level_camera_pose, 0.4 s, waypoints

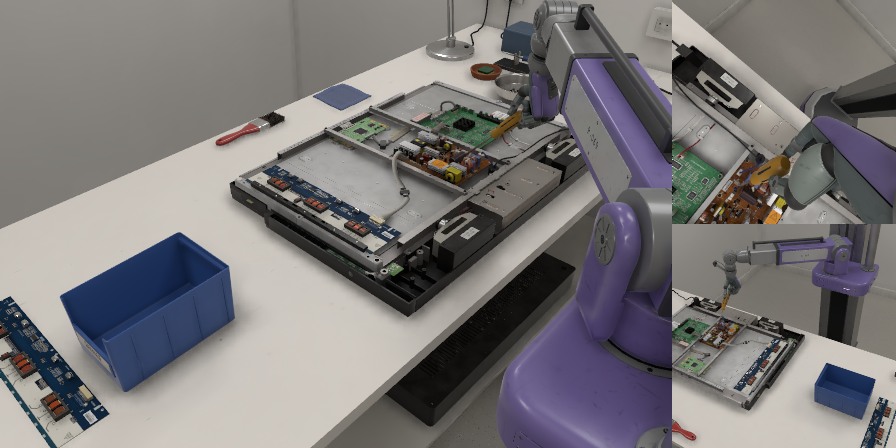R 374 592 1160, -46 75 48, 53 67 -53, 3, tips 15 29 122, 16 61 122, 7 33 70, -8 29 64, -18 31 57. Camera 1596, -1 59 80, 100 2 0
R593648540454575548553567447003t500500500i500500500m500500500r500500500l500500500

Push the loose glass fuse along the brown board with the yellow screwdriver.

R592649539454575548553567448000t504532485i506468487m500500501l501500500
